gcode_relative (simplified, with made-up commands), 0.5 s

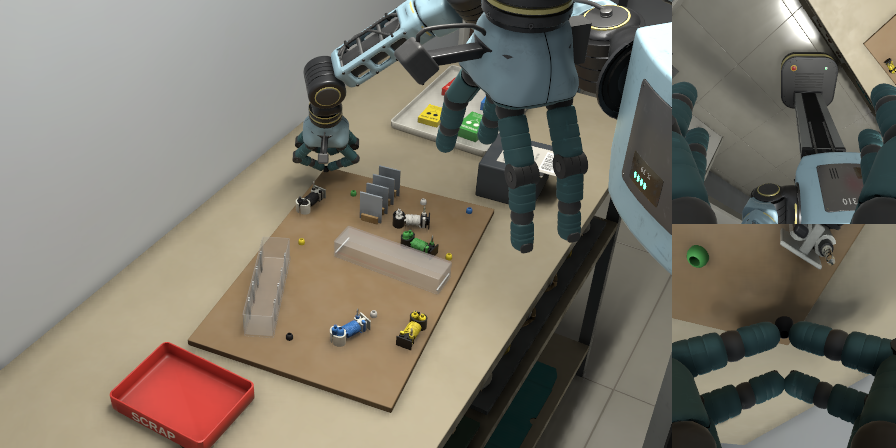R 319 -686 47, -10 -27 -96, 93 -36 0, 4, tips 19 -10 109, 19 11 109, -19 7 108, -19 -7 108. L 462 197 635, 0 0 -100, 0 -100 0, 112, tips 19 66 131, 19 -66 131, -19 -66 131, -19 66 131. Base. Camera 766 705 1040, -25 -75 -61, -95 32 0

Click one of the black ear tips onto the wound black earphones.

T1 G91 G1 X57.7 Y50.7 Z-2.1 A-0.1 B0.0 C23.2 S1.7
T2 G91 G1 X0.4 Y0.1 Z-0.2
